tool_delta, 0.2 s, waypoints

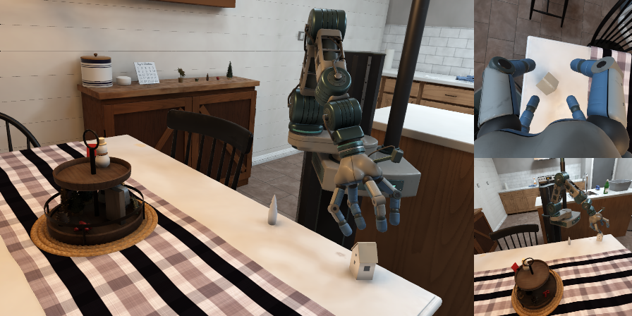R 327 407 742, 26 85 -45, -97 21 -15, 92, tips 0 -55 158, 55 0 157, 0 55 157, -55 0 157. Camera 544, 2 34 94, 100 -6 0

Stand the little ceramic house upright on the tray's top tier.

R498501503499500501498t500502500i498500500m500498500r502500500
